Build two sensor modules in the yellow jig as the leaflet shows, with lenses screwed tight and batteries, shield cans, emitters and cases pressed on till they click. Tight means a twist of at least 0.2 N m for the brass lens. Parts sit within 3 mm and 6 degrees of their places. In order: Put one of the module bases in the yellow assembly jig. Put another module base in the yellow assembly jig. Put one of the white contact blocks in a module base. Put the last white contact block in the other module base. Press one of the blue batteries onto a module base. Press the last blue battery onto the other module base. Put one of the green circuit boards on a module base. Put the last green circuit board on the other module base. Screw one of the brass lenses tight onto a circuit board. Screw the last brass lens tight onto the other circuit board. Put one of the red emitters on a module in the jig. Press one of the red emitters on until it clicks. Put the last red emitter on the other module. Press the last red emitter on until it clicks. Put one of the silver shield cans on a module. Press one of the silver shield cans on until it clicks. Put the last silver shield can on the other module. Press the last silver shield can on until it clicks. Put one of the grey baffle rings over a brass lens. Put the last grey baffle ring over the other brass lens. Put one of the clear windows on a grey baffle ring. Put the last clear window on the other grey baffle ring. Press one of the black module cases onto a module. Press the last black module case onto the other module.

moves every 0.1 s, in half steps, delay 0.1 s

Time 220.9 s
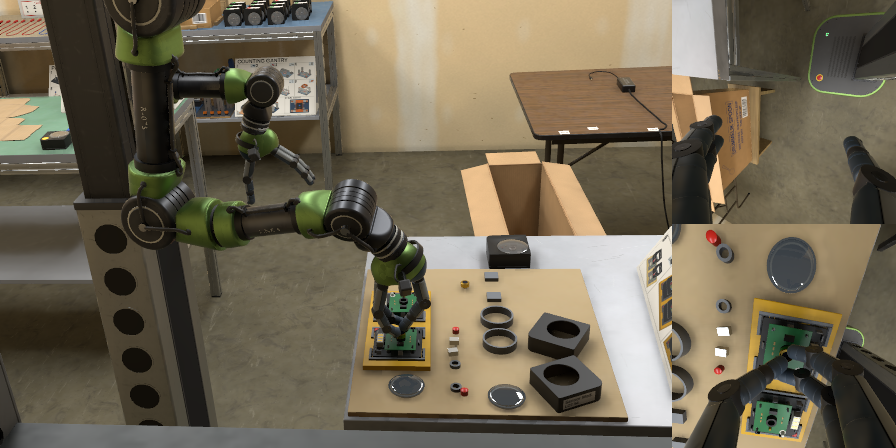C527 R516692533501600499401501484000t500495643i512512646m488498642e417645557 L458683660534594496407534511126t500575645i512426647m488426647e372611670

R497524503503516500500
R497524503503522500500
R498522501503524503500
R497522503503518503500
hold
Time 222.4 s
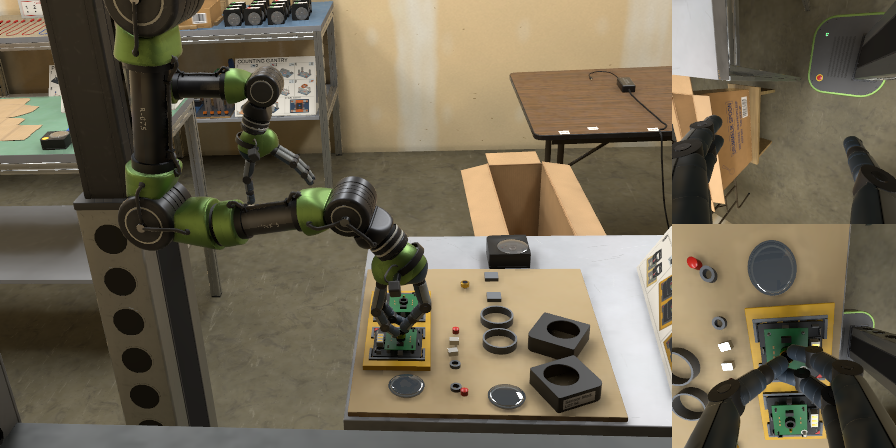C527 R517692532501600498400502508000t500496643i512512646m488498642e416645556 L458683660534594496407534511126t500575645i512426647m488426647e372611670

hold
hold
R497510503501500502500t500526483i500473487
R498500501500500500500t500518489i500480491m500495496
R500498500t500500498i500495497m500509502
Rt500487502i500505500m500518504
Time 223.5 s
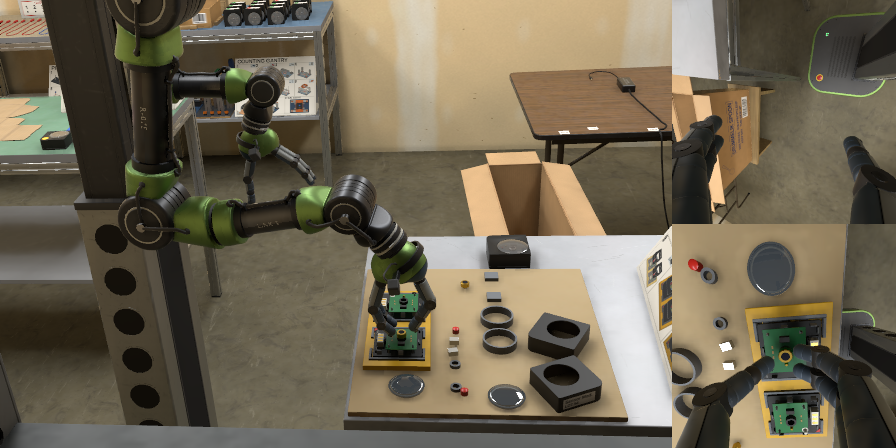C527 R517691532502600498400502508020t500481645i512519647m488517646e415645556 L458683660534594496406534511126t500575645i512426647m488426647e372611670

R497492500500456500500t500499500i500501500m500502500
R497492500500440500500
R497492500500428500500m500501500
R496494501501422502500
R496494501501420502500
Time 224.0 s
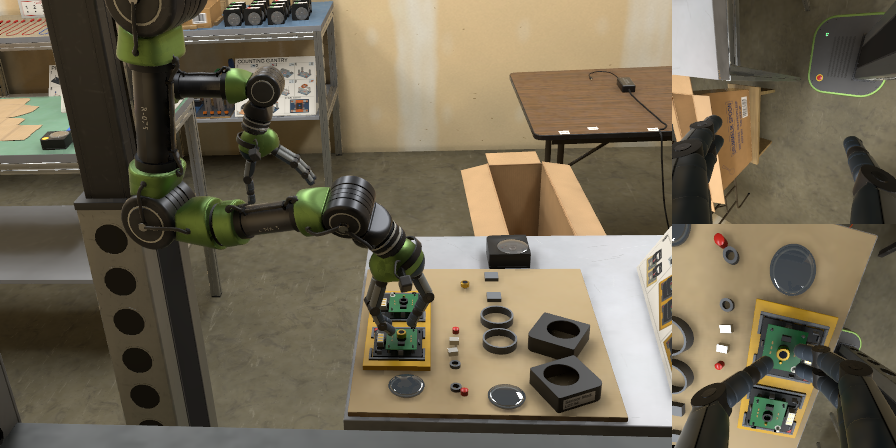C527 R516690532501600499405501469022t500480645i512519647m488519646e418645557 L458683660533594496406534511126t500575645i512426647m488426647e372611670

R497494500501418502500
R497494500501418502500
R497494500501424502500
R496498501501434502500
R498500501501452502500
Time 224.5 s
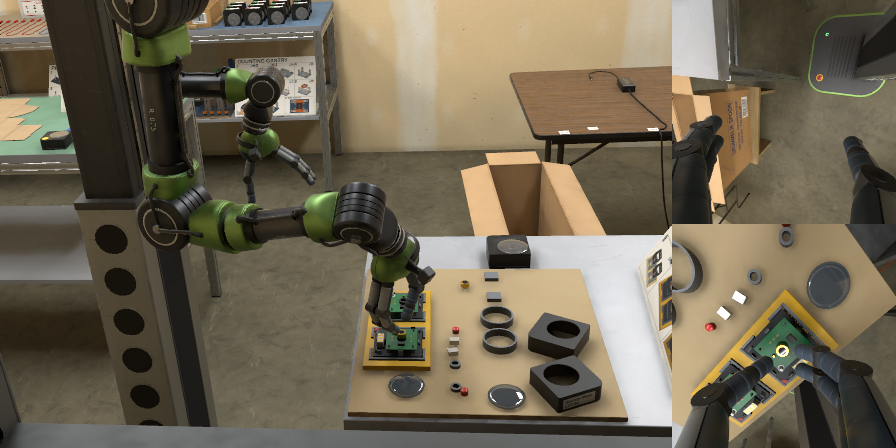C527 R515689532501600500431500428022t500480645i512520647m488519647e424646556 L458683660533594496406534511126t500575645i512426647m488426647e372611670

R498502501500468500500
hold
R498502501500492500500
hold
hold
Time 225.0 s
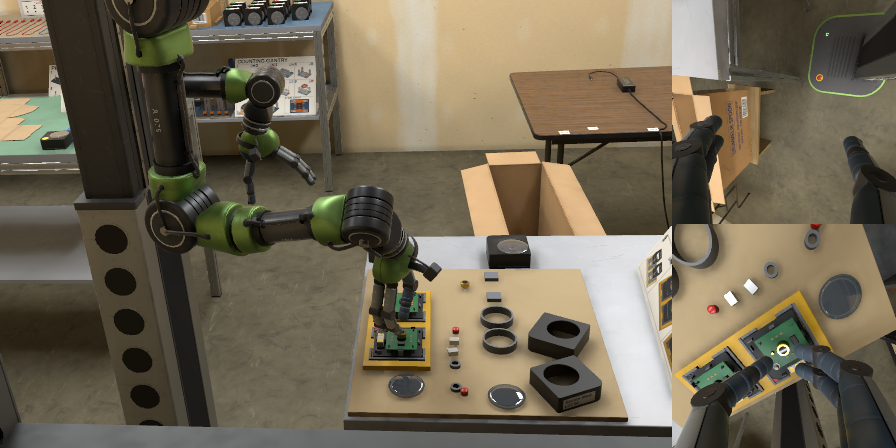C527 R515689533501600500445500416022t500480645i512520647m488519647e427646554 L458683660533594496406534511126t500575645i512426647m488426647e372611670

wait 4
R500504500t500502499i500498499m500498499
R501510502500498503500t500507498i500494498m500495498
R501512502t500503499i500497499m500498499
R501512502t500507498i500494499m500494499
R500510500t500497501i500502501m500502501
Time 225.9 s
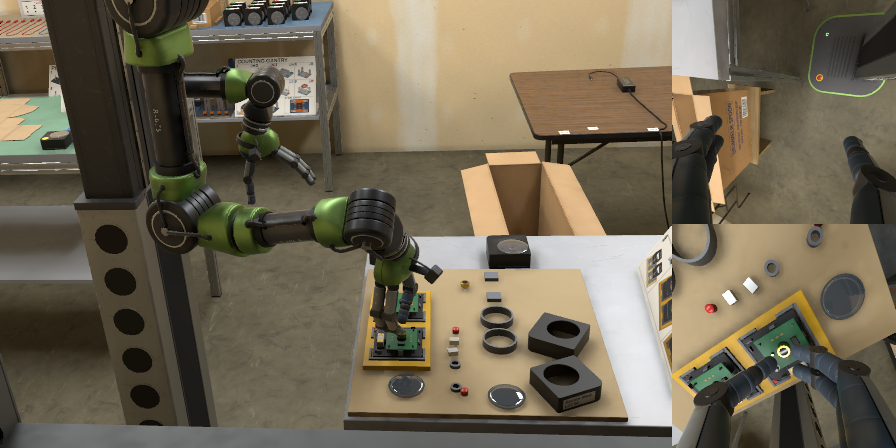C527 R515691533500600500446500416014t500485644i512515645m488516645e428646554 L458683660533594496406534511126t500575645i512426647m488426647e372611670

Rt500500501i500499501m500499501
R500504500t500501502i500497501m500498501
Rt500502501
Rt500504500i500495500m500496500
Rt500505500i500495500m500496500
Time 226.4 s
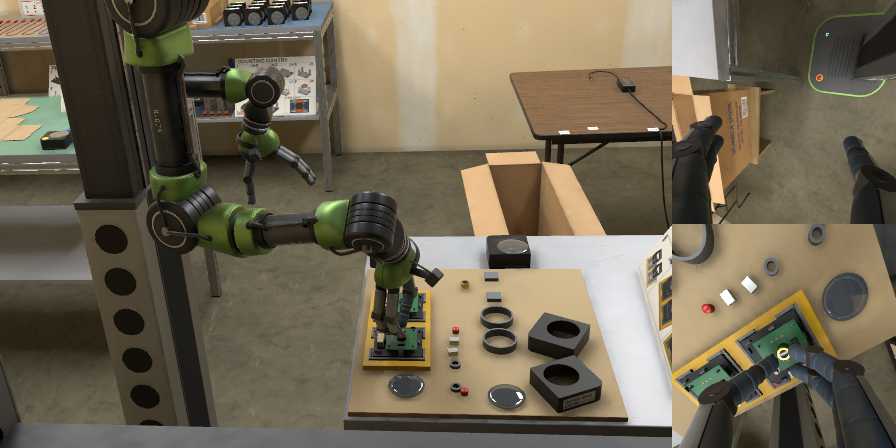C527 R515692533500600500446500416010t500486645i512512647m488513646e428646554 L458683660533594496406534511126t500575645i512426647m488426647e372611670

Ri500495500m500496500
Rt500504500i500495500m500496500
Rt500505500i500494499m500496500
Ri500494499m500496500
R501504502t500501500i500497499m500498500
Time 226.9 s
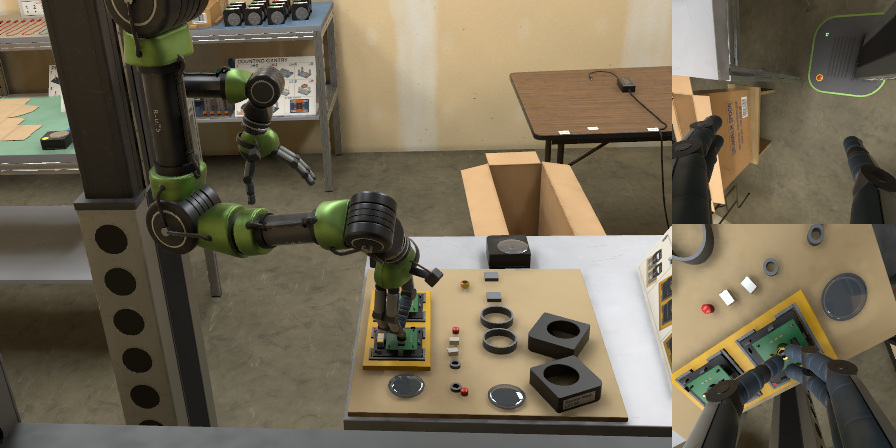C527 R515692533500600500446500416000t500492645i512509647m488508646e428646554 L458683660534594496406534511126t500575645i512426647m488426647e372611670

R501508502t500513493i500487494m500491495
R501514502t500525484i500477488m500481490
R500520500t500533475i500469482m500475485
R500524500i500468481m500480487
R500528500m500483489
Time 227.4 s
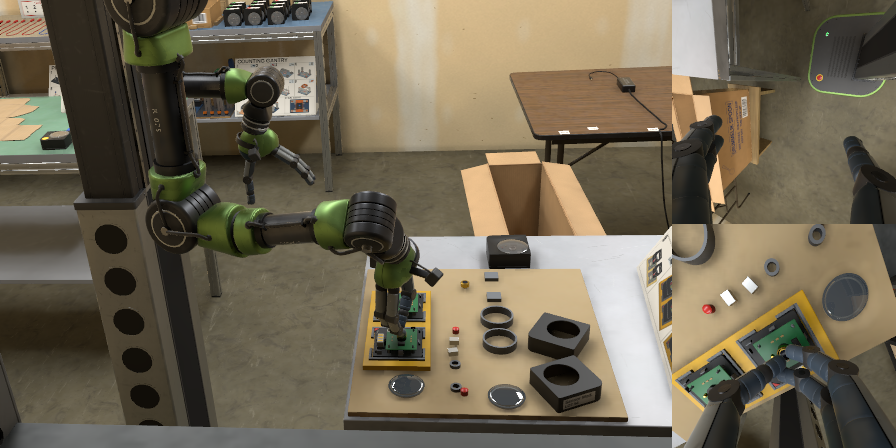C527 R515692533500600499446500416000t500494644i512510647m488497642e428646554 L458683660534594496407534511126t500575645i512426647m488426647e372611670

R499530498m500485490
R499532498i500467482
hold
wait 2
R499532498503508503500
R499530498503516503500
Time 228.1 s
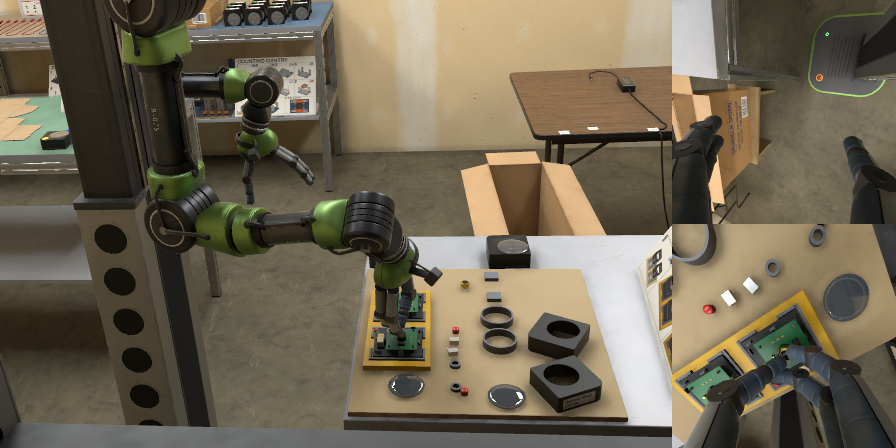C527 R515692533501600499446499416000t500494644i512511647m488496641e428646554 L458683661534594496407534511126t500575645i512426647m488426647e372611670

R499530498503522503500
R499530498504522505500
hold
R505502496500496500500 L505500496
R503502497500490500500
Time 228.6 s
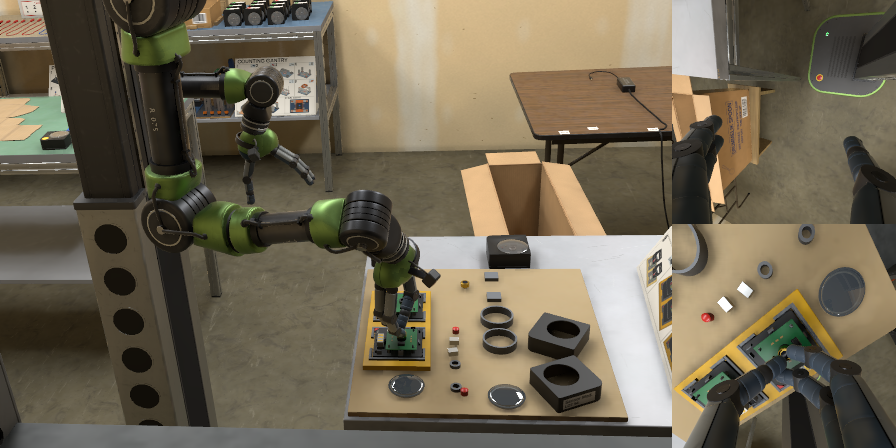C527 R515692533501600498437499422000t500494644i512511647m488496641e426646555 L458683660534594496407534511126t500575645i512426647m488426647e372612670

hold
hold
hold
hold
hold
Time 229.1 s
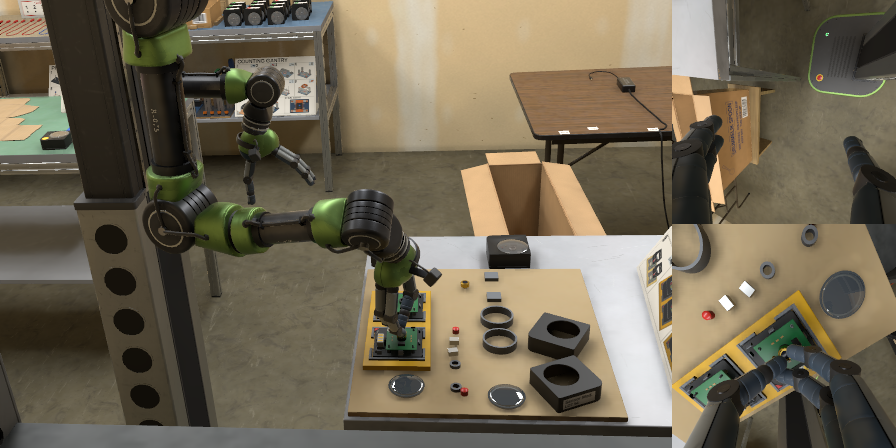C527 R515692533501600498441499420000t500494644i512511647m488496641e427646554 L458683660534594496407534511126t500575645i512426647m488426647e372612670

R502500499500500500500
hold
hold
hold
Rt500531478
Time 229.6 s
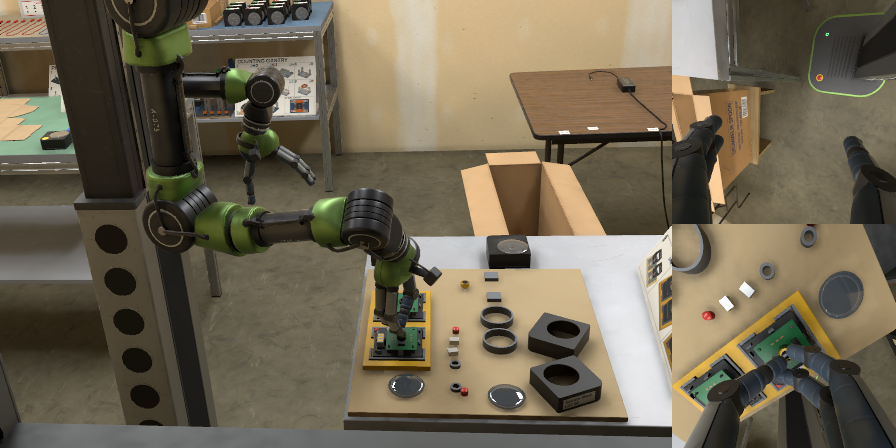C527 R515692533501600498440499420000t500495643i512511647m488497641e427646554 L458683660534594496406534511126t500575645i512426647m488426647e372612670

Rt500526482i500471485m500489493
Rt500510493i500485493m500503500
Rt500491500i500501498m500518504
Rt500485502i500507499m500522505
Rt500483503i500509500
Rt500490502i500507501m500510502
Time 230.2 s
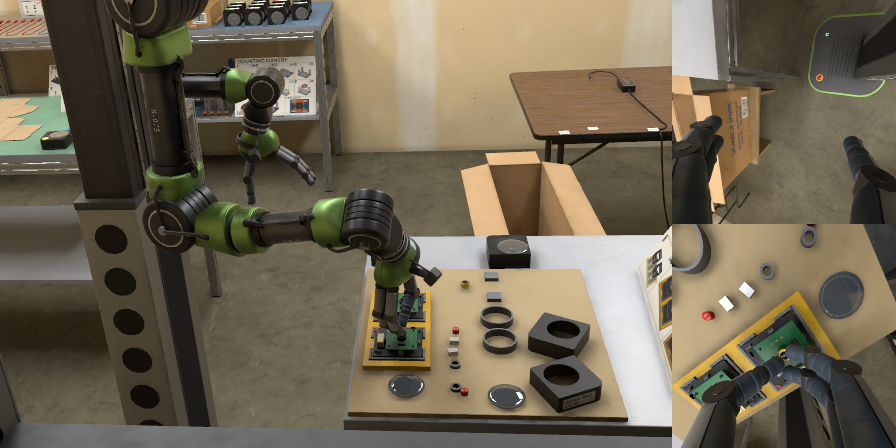C527 R515692533501600498441499420004t500489643i512511646m488509645e427646554 L458683660534594496406534511126t500575645i512426647m488426647e372612670

Rt500497501
R498500501t500501500
R498502501
R500504500m500499500
Rt500501500
hold
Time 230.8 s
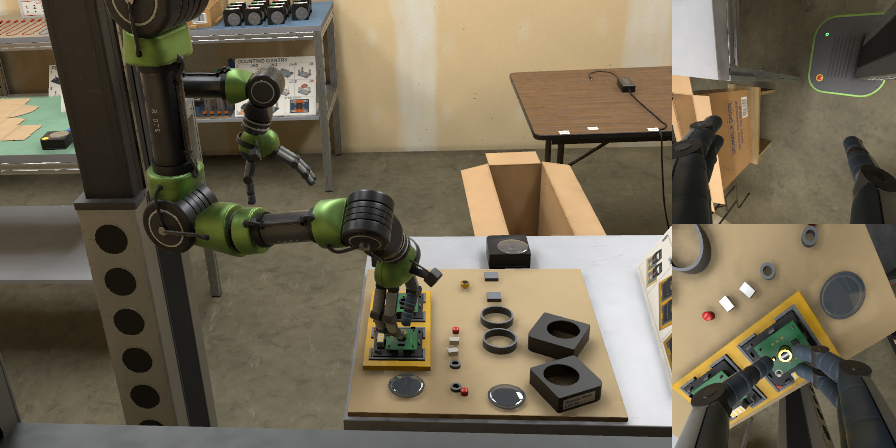C527 R516692533501600498441499420021t500480645i512518647m488519647e427646554 L458683660533594496406534511126t500575645i512426647m488426647e372612670

R500496500
R501490502
R508482512502498499500
R516478525502494499500t500499500i500501500m500501500
R534480550502490499500t500497500i500503500m500503500
